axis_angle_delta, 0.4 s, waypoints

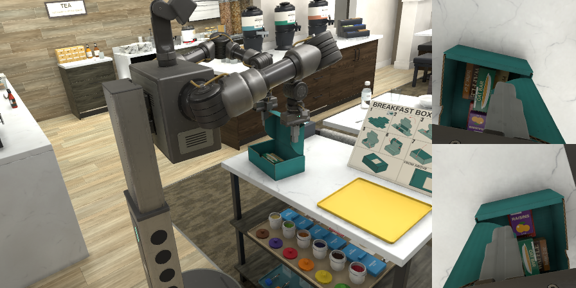R 513 -83 170, 0 0 -100, -100 7 0, 0. L 529 149 170, 0 0 -100, 100 -7 0, 0. Base. Camera -284 -1033 719, 38 83 -41, 88 -46 -10

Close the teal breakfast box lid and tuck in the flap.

right position: -3.8 0.3 -2.7; rotation: 0.56 0.27 0.78 0.1
left position: -3.8 0.3 -2.8; gripper: 0.2
base: 0.0 0.0 0.0
